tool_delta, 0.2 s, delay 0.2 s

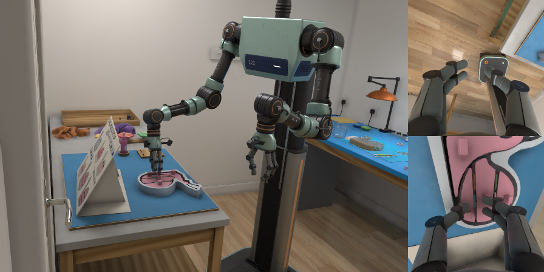R -167 614 1483, 12 96 -27, 40 -30 -87, 22, tips 0 -20 146, 12 19 146, -12 19 147. L 224 455 1134, 0 100 0, -67 0 74, 30, tips 0 24 146, 12 -23 147, -12 -23 147. Base. Camera 691, 2 29 96, 100 -8 0

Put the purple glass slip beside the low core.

R506485462503499514502t500499500i500501500m500501500 L500500500500500500499t500501500i500500500m500500500 B500500500
